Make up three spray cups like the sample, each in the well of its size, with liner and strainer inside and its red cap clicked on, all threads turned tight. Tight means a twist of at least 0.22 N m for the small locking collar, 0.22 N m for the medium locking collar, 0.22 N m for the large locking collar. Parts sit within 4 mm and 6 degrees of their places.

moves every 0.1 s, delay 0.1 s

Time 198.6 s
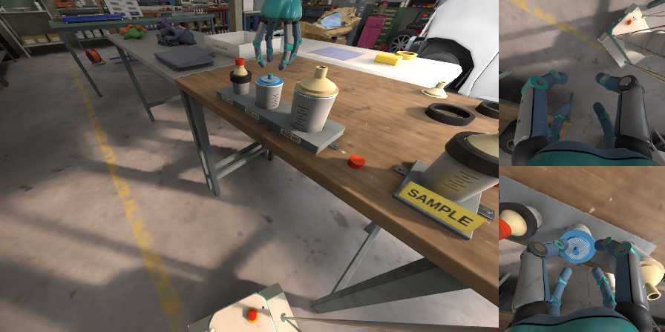C546 R521527370500600500535500406062t500461624i537500624m500537624r463500624e578476325 L388507261500600500593500536058t500535623i535500623m500464623r464500623e364445194 E479546

R561491494500480500500t500479500i525500499m500526499r474500499
R561497494500480500500
R561501495500480500500t500492499
R562504496500480499500t500496499r498500500
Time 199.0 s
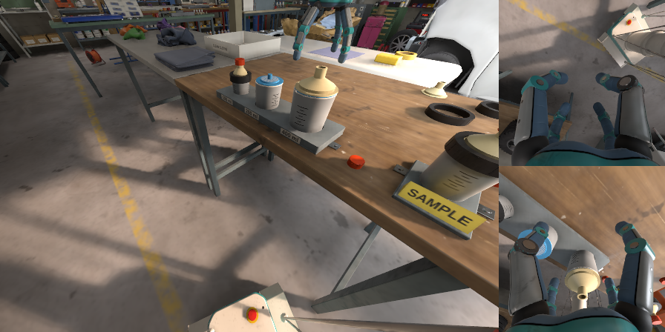C546 R546523368500600501560501420123t500432624i569500623m500569623r431500623e600472319 L388507261500600500593500536058t500535623i535500623m500464623r464500623e364445194 E479546

R560505495500480499500
R561506495500480500500
R560507495500480500500
R560508495500480500500
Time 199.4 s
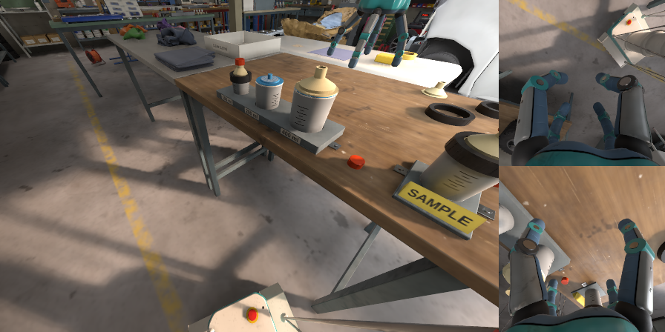C546 R572526366500600500581500442126t500428623i571500623m500571623r429500623e618469309 L388507261500600500593500536058t500535623i535500623m500464623r464500623e364445194 E479546

R560509495500479500500
R560509496500479499500
R560509496501480499500
R560510496501480500500
